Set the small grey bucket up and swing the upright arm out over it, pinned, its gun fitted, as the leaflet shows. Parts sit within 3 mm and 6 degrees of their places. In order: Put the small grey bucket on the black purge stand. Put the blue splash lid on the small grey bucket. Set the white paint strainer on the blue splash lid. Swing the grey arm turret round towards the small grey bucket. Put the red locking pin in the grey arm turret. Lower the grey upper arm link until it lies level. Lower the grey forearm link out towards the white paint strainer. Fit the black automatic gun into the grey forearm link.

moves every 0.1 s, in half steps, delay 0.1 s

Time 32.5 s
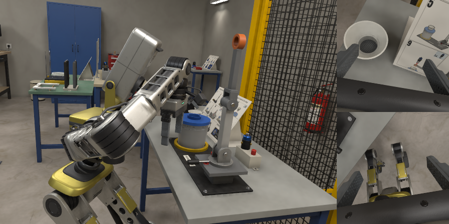C516 R510576431500600500465500406110e477555376 L552608671566569530541500409110e479609605

L496526554501480496500
L499514531502488498500
L501504513
hold
hold
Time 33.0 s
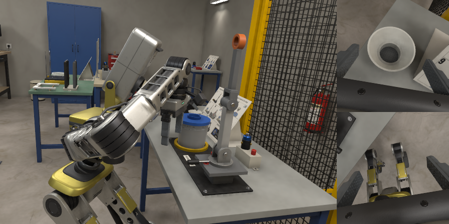C516 R510576431500600500465500406110e477554376 L551614684562567540555500416110e482607606

L500500500
L502504502
L507508506
L514516509
L523526515500498498500
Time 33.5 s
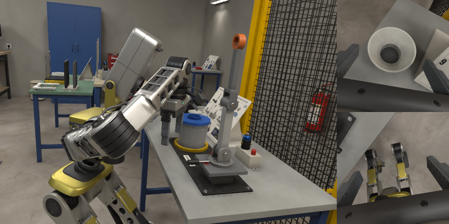C516 R510576431500600500465500406110e477554376 L552615684562567540555500416110e483607606

L529534519
L531538519
L529534519
L523530515
L518520512
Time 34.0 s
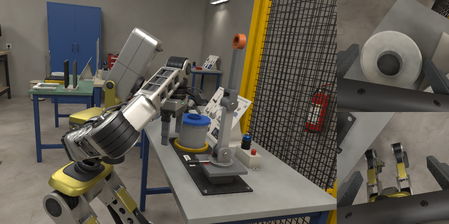C516 R510576431500600500465500406110e477554376 L559624689562567541555500417110e489604606

L510512508
L505506503
hold
hold
L500500500500500500460
